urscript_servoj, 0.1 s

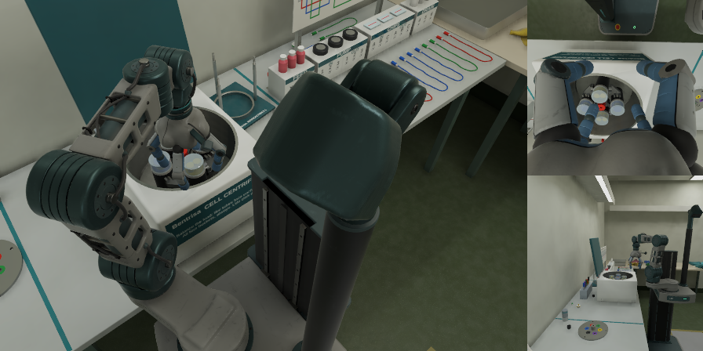R joints 74 72 -18 115 -1 82 -100, -95 -300 341, 0 -1 -100, 72 -70 0, 100, tips 0 -59 157, 59 0 158, 0 59 157, -59 0 158. Torso joints 592. Base. Camera 160 301 1053, -39 -50 -77, -78 62 -1
servoj([1.2885, 1.2532, -0.3059, 2.0084, -0.0251, 1.4324, -1.7427])
rq_move(97)
set_thumb([0.000, -0.059, 0.157])
set_index([0.059, 0.000, 0.158])
set_middle([0.000, 0.059, 0.157])
set_ring([-0.059, 0.000, 0.158])
set_torso([0.592])
set_base([0.000, 0.000, 0.0000])

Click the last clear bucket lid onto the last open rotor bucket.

servoj([1.2823, 1.2723, -0.3394, 2.0399, 0.0016, 1.4429, -1.7821])
set_thumb([0.000, -0.060, 0.157])
set_middle([0.000, 0.060, 0.158])
set_ring([-0.060, 0.000, 0.158])
set_base([0.000, 0.000, 0.0003])
